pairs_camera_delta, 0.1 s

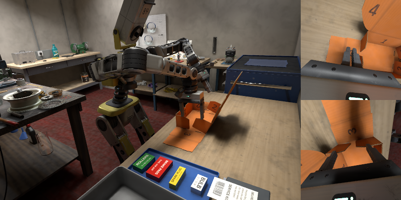R 204 74 901, 14 94 32, -81 -8 59, 90. L 357 -59 1120, 47 88 -2, -57 29 -77, 7. Base. Camera 508, -6 -93 -37

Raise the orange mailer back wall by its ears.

R: position x=-4 y=+9 z=+6 rotation rx=+1.4 ry=-1.8 rz=+1.5 grip=-6 | L: position x=+17 y=-19 z=+34 rotation rx=+3.3 ry=-1.9 rz=+8.2 grip=-7 | base forward=+0 left=+0 turn_left=+0.0
